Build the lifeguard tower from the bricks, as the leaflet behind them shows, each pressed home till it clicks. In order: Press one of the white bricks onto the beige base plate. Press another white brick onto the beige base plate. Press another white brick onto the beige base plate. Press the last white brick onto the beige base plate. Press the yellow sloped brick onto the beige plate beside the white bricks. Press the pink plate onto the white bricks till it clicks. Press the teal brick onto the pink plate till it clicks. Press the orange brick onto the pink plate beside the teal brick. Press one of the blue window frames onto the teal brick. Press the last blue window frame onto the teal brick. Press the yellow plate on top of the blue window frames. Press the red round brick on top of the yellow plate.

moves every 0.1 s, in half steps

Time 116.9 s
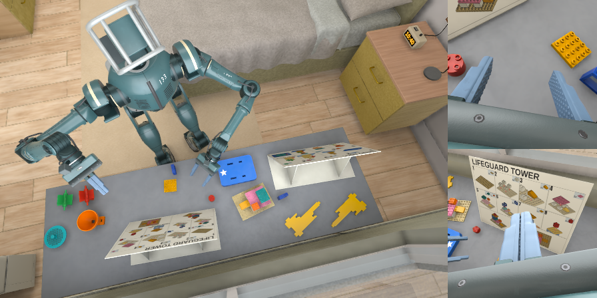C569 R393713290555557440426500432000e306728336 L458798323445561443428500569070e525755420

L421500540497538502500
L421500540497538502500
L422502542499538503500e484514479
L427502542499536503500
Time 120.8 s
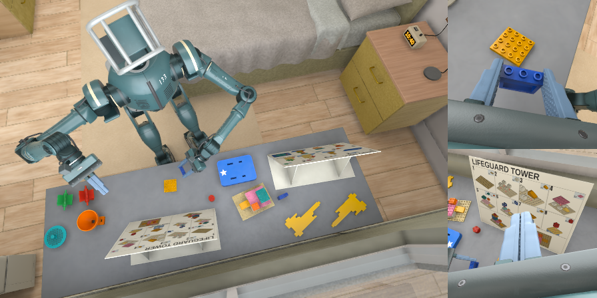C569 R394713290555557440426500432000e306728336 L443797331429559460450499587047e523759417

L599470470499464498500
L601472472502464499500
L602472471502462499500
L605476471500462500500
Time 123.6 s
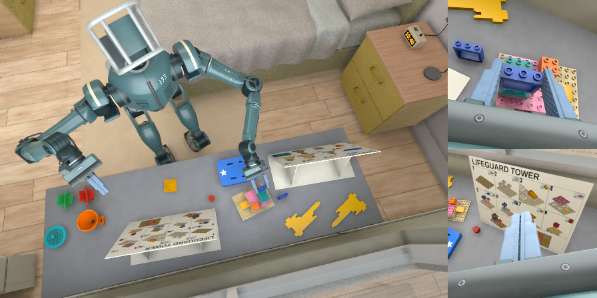C569 R394713290555557440426500432000e306728336 L538790307534557426409500459047e528751423

L502514499
L502518499e499500498
L501516502500498500500
L500510500
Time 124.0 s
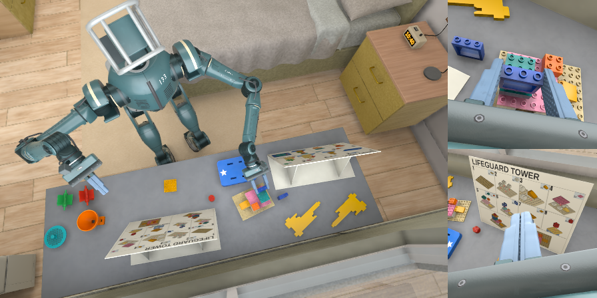C569 R394713290555557440426500432000e306728336 L539793307535557426409500458047e528751423

L500506500
L500502500
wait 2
L500502500
L500504500
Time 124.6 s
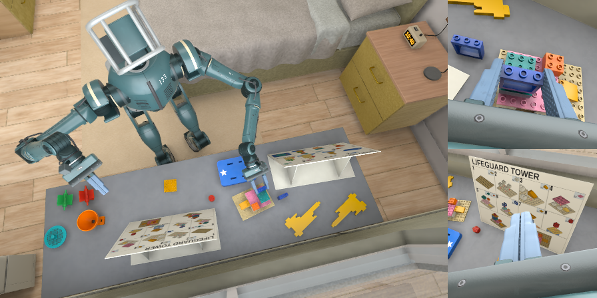C569 R394713290555557440426500432000e306728336 L539794307535557426409500458047e527752423

L498506501
L498510501
L500512500
L500514500
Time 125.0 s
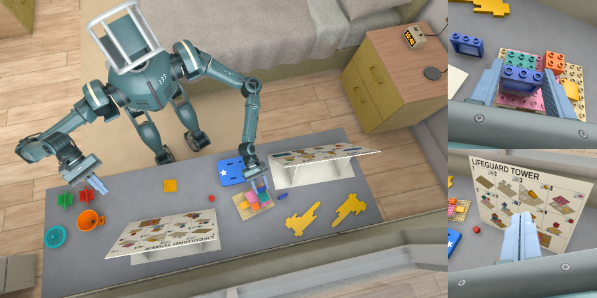C569 R393713291555557440426500432000e306728336 L539795307534557425409500458047e527753423

L501520502504500500500
L502528503507500500500
L502536503508498502500
L503540505
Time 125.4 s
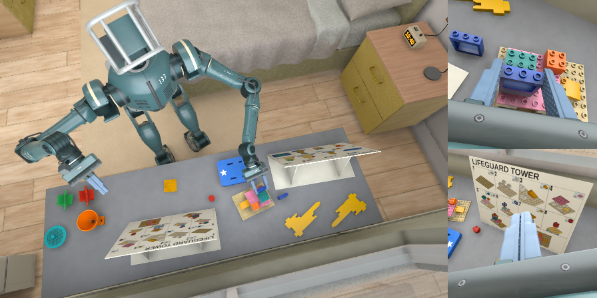C569 R393713291555557440426500432000e306728336 L539796307534558426409500458047e527753422

L503534505
hold
L502534503508498502500
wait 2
L501518502506500501510
L500504500503500501508
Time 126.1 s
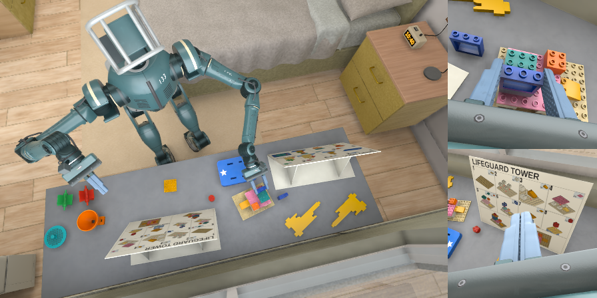C569 R393713291556557440426500432000e306728336 L539796307535557426409500458047e527754423

L500494496500500500500
hold
L498498501500500500500
hold
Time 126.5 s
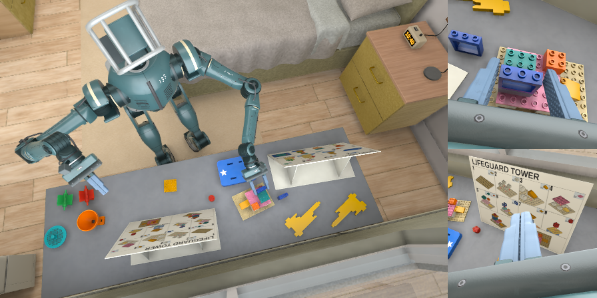C569 R393713290555557440426500432000e306728336 L538796307535558426409500458055e527753422

hold
L500500500
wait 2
L500490500
L497478499
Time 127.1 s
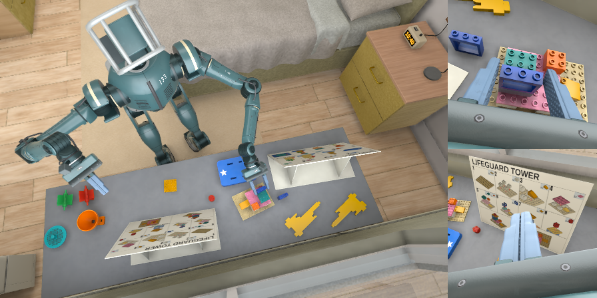C569 R394713290555557440426500432000e306728336 L539796307535558426409500458055e527753423

L494464502500502500500
L485454507500506500500
L466446514500510500500e513470518
L445442521500516500500
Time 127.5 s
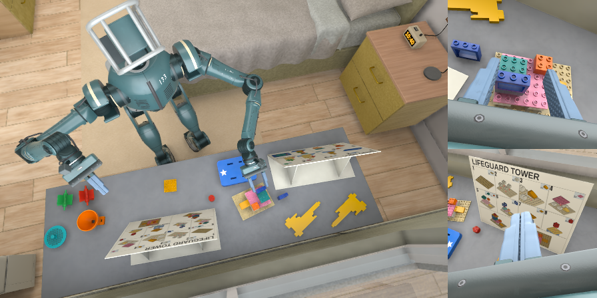C569 R394713290555557440426500432000e306728336 L535786309531557424408500462055e529749425

L430438528500520500500
L423434532500522500500
L420432531500524500500
L419432532501524502500
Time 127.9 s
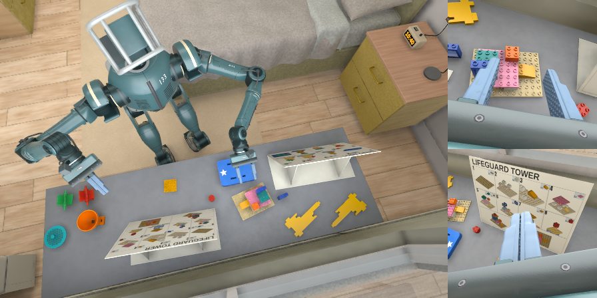C569 R394713290555557440426500432000e306728336 L519772315519557420403501477055e532743431

L420432531501522502500e507464515
L422434530500522500500
L432444527500520500500
L444454524498516501500
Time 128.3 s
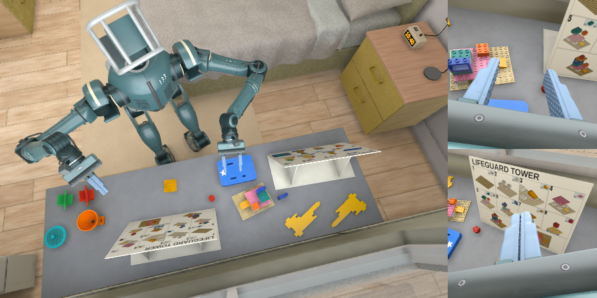C569 R393713290555557440426500432000e306728336 L502758322506558418400500493055e533736434

L460466516498512501500
L473480510501508502500
L488490503
L496496500500502500500
